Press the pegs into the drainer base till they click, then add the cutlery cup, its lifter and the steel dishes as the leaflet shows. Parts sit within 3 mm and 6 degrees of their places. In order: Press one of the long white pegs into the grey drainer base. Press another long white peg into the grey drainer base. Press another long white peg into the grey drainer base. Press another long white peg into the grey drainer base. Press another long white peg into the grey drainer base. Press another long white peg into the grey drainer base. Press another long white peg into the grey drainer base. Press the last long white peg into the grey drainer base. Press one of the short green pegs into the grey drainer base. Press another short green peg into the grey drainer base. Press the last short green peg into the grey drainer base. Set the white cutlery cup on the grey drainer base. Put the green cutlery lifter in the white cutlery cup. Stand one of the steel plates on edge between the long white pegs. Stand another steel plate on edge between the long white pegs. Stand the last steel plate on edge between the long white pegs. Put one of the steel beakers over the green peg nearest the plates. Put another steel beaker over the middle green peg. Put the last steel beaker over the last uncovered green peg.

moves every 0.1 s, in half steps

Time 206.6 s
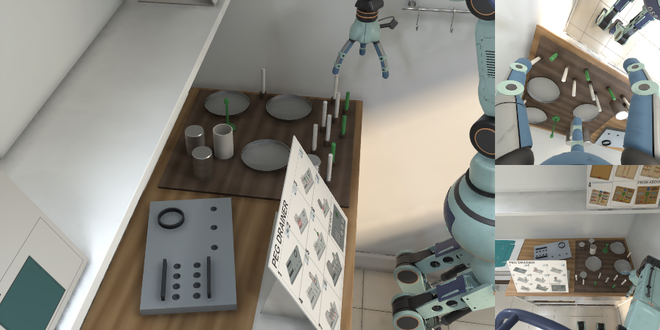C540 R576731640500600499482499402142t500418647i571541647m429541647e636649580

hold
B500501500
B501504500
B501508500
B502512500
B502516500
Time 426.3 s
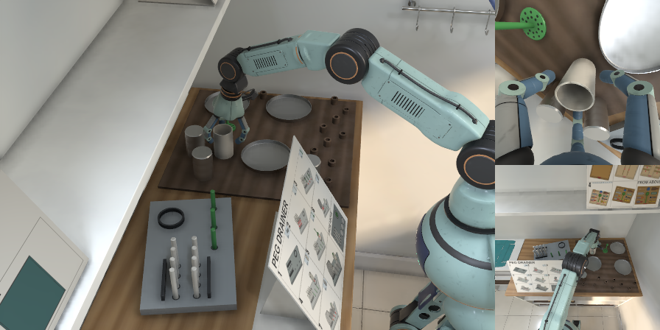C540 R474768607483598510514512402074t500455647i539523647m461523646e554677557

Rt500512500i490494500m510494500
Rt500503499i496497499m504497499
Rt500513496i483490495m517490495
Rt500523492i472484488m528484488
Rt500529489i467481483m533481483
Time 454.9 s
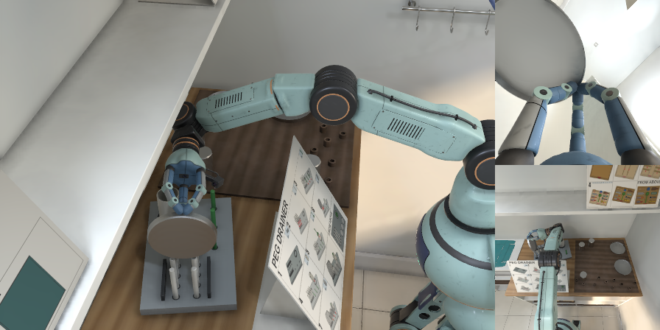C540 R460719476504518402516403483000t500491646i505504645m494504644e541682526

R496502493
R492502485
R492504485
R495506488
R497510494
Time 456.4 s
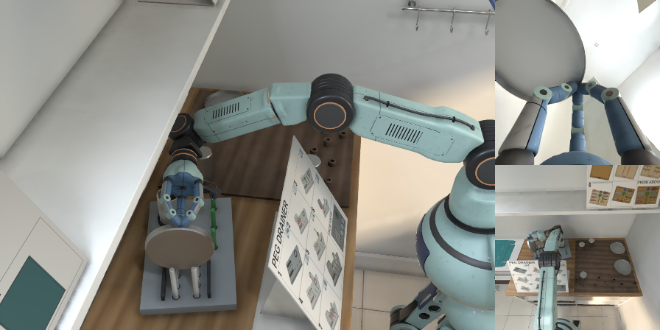C540 R459726474503517402517403483000t500491646i505504645m494504644e539687525

R504542513488500505500
R502542514491500505500
R502546509496500504500
R500544503
R500542500
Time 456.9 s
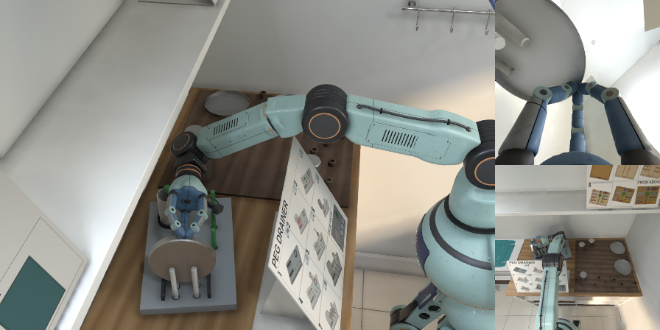C540 R460737476503511401521403490000t500491646i505504645m494504644e537696527

R501538501
R501528501
R500518500
R500512500
R500512500
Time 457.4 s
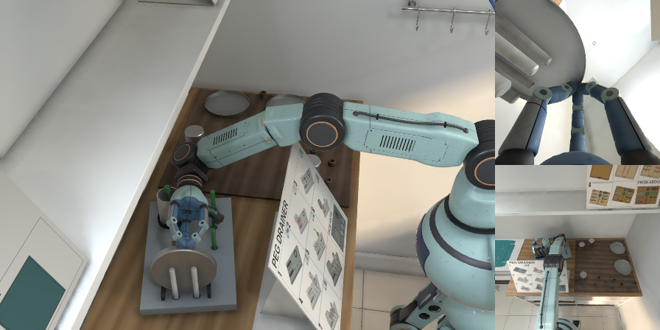C540 R460744476503511401521403490000t500491646i505504645m494504644e536701527

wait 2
Rt500511494i488491492m512492492
R500502500t500504498i496497497m504497497
Rt500499500i501500500m499500500
R498500504t500497500i503501500m497501500
R499498517t500495500i504502500m496502500
R500496533t500488500i511505501m492504501
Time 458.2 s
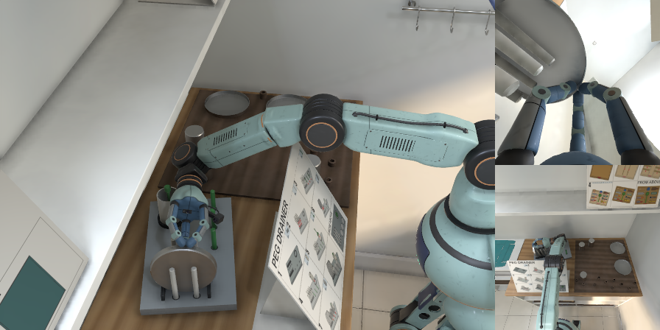C540 R460745478503511401521403490006t500489646i507507645m491506645e536702528

R503496548504500499500i512505501m492504501
R510498561510502499500t500493500i509503501m493503501
R520502576517504498500
R528506588526504496500m497501501
R534508594527506494500
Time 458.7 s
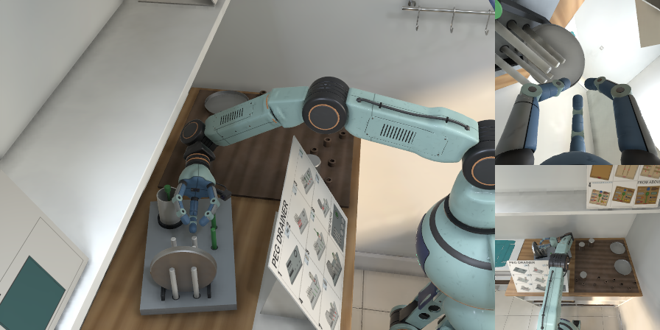C540 R463745496500523403518404477026t500479646i518511646m483510646e539694537

R536508597529506496500
R536508597530504494500
R538508598530504494500
R538510598531504496500
R538512595530504494500
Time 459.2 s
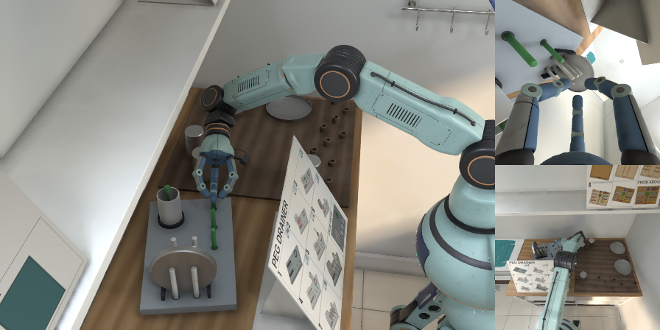C540 R474749523496548412512413452026t500479646i518511646m482511647e547680547

R536512597530506494500
R538512598531506496500
R538512595530504494500
R538512592530504494500
R538512595530506494500
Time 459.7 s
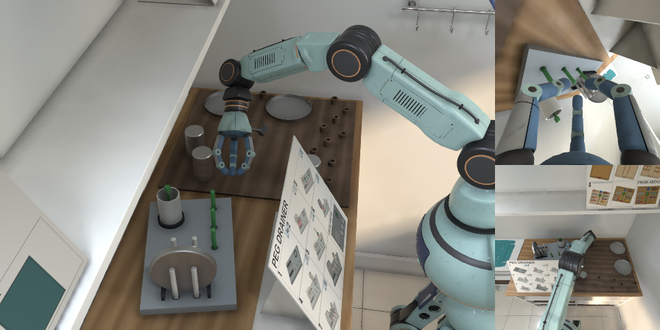C540 R484753550495571429505429429026t500479646i518511646m482511647e555672554

R538512595530506494500
R538514595530506494500
R538514595530506494500
R538514592530504494500
R538514592530504494500
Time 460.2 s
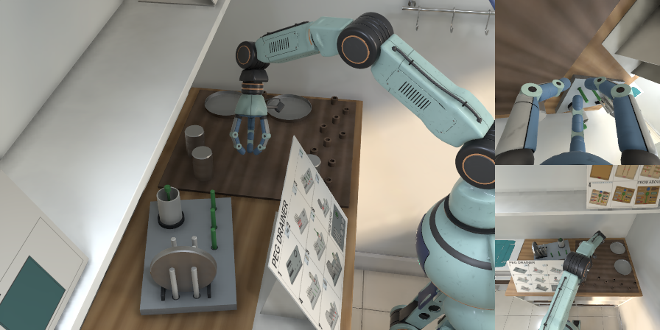C540 R495757577495587451497451413026t500479646i518511646m482511647e561668560

R537516594530506497500
R537516594530506497500
R538516592530506494500
R538516592530506494500
R535518592530506494500
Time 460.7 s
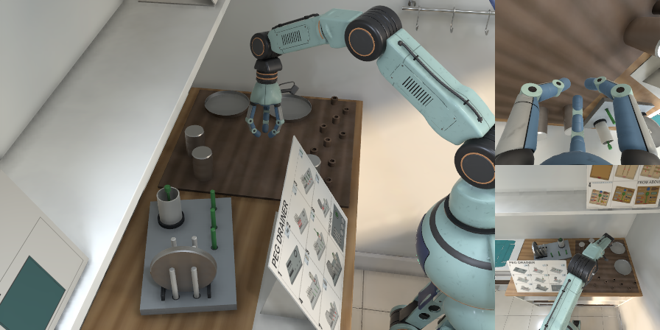C540 R506762604497597476491476403026t500479646i518511646m482511647e566666565

R537520594530506494500
R537522591530506494500
R538524592531506496500
R535526589531506496500
R534526585529506496500
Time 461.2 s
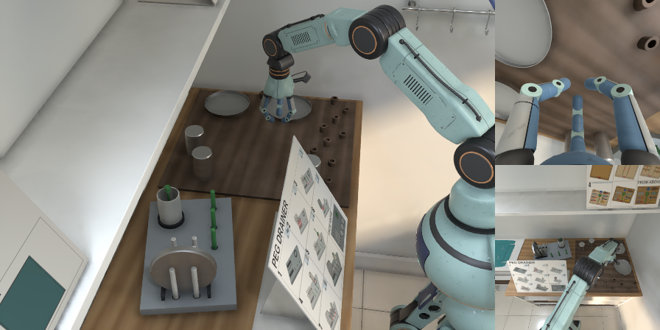C540 R516768631501600504484504401027t500479646i518511646m482511647e569669570

R528524575526504496500
R523524561521504497500
R514522539514504498500
R508518520510502499500
R502512509
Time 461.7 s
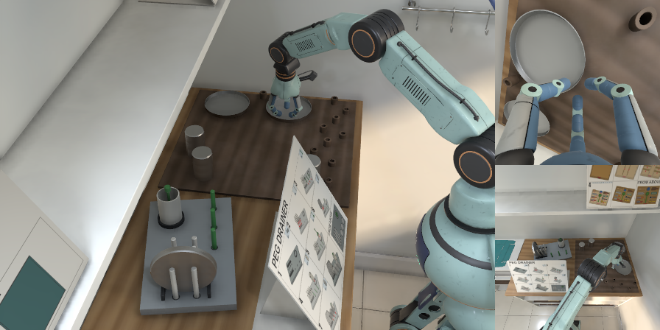C540 R522774645504598520481520404026t500479646i518511646m482511647e570673574

hold
hold
hold
R499514496
R499526496
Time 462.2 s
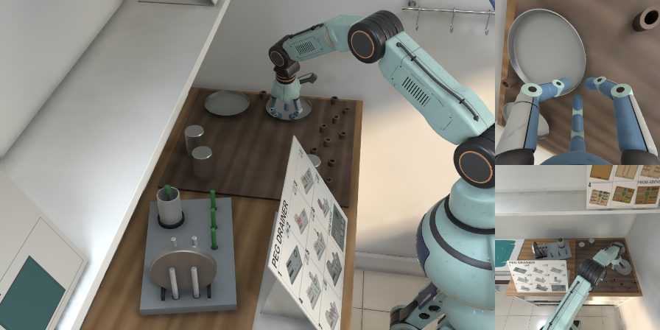C540 R522777645504598521481521404026t500479646i518511646m482511647e569673574

R497530497
R499528499
R500522500
R500516500
hold
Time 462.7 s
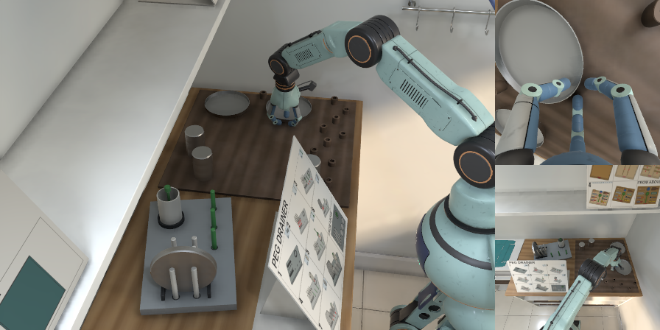C540 R522782645504598521481521404026t500479646i518511646m482510646e568677575

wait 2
Rt500504500i497498500m504498500
hold
Rt500504500m504498500
Rt500504500i497498500m504498500
Rt500504500i497498500m504498500
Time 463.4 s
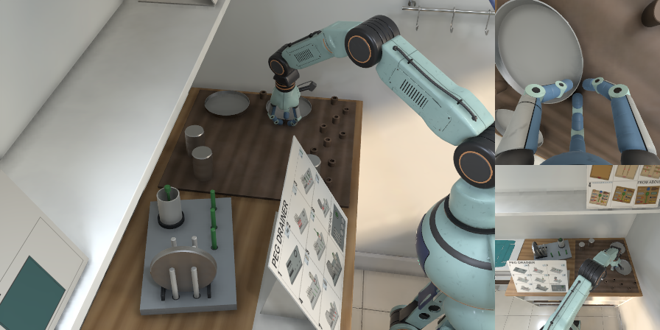C540 R522783645504598521481521404018t500483646i515509646m486508646e568677575

Rt500504500i497498500m504498500
Rt500504500i496498500m504498500
Rt500504500m504498500
Rt500504500i496498500m504498500
Rt500499500i496498500m504497500
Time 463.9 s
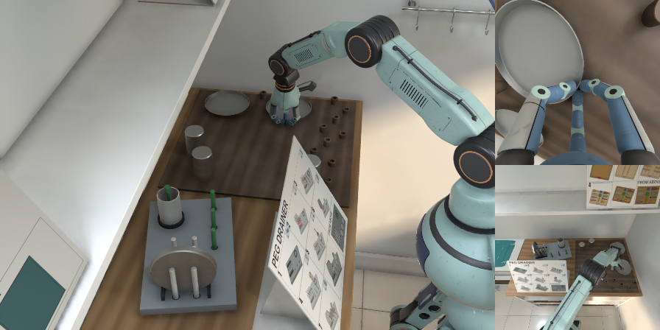C540 R522783645504598521481521404006t500489647i511506646m491505647e568677575

Rm504497500
Ri496498500m499500500
Ri496498500
Ri496498500
Rt500504498i496498497m506497497
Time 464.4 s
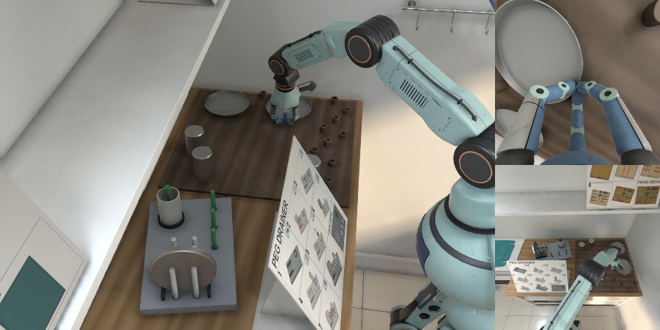C540 R522783645504598521481521404004t500487647i506504647m491505647e568677575

Rt500510495i490494492m514492492
Rt500515492i483490486m521488486
Rt500515492i482489486m521489486
Ri482490487m520489486
hold
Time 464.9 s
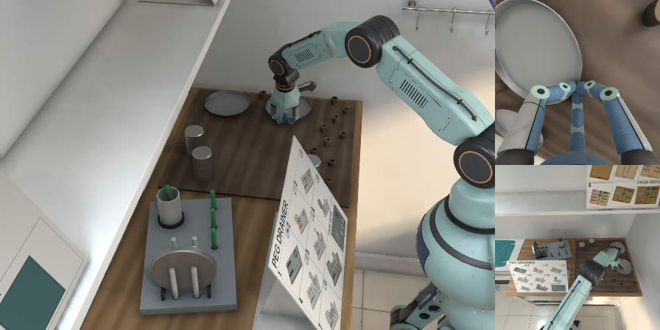C540 R522783645504598521481521404000t500489646i506503645m495503646e568677575

hold
R500484500
R500468500
R499460496499500501500
R495462488496500501500
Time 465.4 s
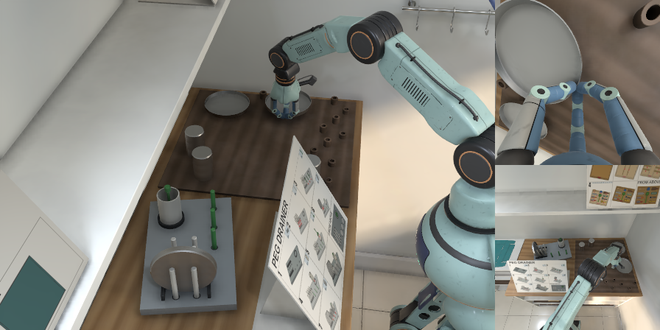C540 R521776644503598520481520404000t500489646i506503645m495503646e569674574

R489464470490498501500
R481464452486496502500
R475460434480494505500
R468454421474492504500
R467454413473492506500
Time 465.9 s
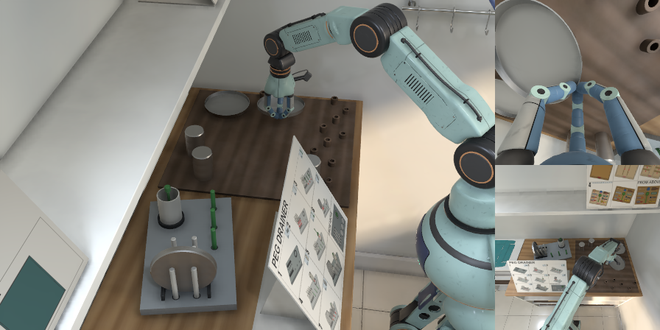C540 R515765627499600502486502401000t500489646i506503645m495503646e570667569

R467456413473494506500
R466458412471494507500
R466460412471492507500
R465460411471492504500
R465462411471492504500
